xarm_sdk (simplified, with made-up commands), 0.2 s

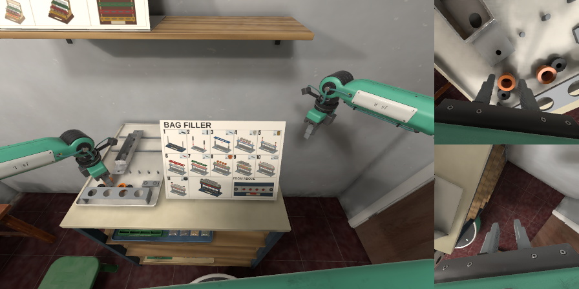R 616 -417 158, 1 0 -100, 53 -85 0, 27. L 550 398 31, 0 0 -100, -77 -64 0, 43. Base. Camera 136 -7 628, 69 -6 -72, -8 -100 0
right.set_servo_cartesian([616.0, -417.5, 158.3, 179.8, -0.4, 32.2])
right.set_gripper_position(209)
left.set_servo_cartesian([549.8, 397.6, 30.6, 180.0, 0.1, -50.3])
left.set_gripper_position(330)
base.move(0.0, 0.0, 0.0)

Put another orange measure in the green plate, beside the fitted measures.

right.set_servo_cartesian([616.2, -417.4, 158.3, 179.8, -0.4, 32.2])
left.set_servo_cartesian([549.8, 397.5, 30.8, 180.0, 0.1, -50.3])
left.set_gripper_position(21)
base.move(0.0, 0.1, 0.0)
